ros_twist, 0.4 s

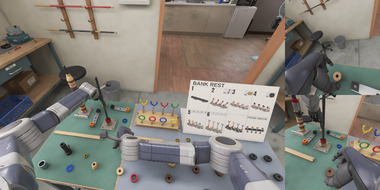R 433 189 48, 0 47 -88, 100 0 0, 35, tips 15 12 124, 15 81 125, 6 43 75, -10 40 67, -21 39 60. L 695 354 50, 14 -20 -97, -82 -57 0, 35, tips 15 -13 125, 15 -81 125, 6 -44 74, -10 -40 66, -21 -39 60. Base. Head 8 42. Camera 117 13 660, 74 10 -67, 13 -99 0

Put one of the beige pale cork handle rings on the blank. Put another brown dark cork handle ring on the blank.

right_twist: {linear: {x: -0.003, y: -0.001, z: -0.035}, angular: {x: 0.00, y: 0.00, z: 0.00}}
right_gripper: {position: 0.028}
right_thumb: {thumb_x: 0.000, thumb_y: 0.011, thumb_z: 0.000}
right_index: {index_x: 0.000, index_y: -0.013, index_z: 0.000}
right_middle: {middle_x: 0.000, middle_y: 0.000, middle_z: 0.000}
right_ring: {ring_x: 0.000, ring_y: 0.000, ring_z: 0.000}
right_little: {little_x: 0.000, little_y: 0.000, little_z: 0.000}
left_twist: {linear: {x: -0.002, y: -0.001, z: -0.038}, angular: {x: 0.00, y: 0.00, z: 0.00}}
left_gripper: {position: 0.027}
left_thumb: {thumb_x: 0.000, thumb_y: -0.016, thumb_z: 0.000}
left_index: {index_x: 0.000, index_y: 0.014, index_z: 0.000}
left_middle: {middle_x: 0.000, middle_y: 0.000, middle_z: 0.000}
left_ring: {ring_x: 0.000, ring_y: 0.000, ring_z: 0.000}
left_little: {little_x: 0.000, little_y: 0.000, little_z: 0.000}
cmd_vel: {linear: {x: 0.000, y: 0.000}, angular: {z: 0.000}}
head: {pan: 0.00, tilt: 0.00}
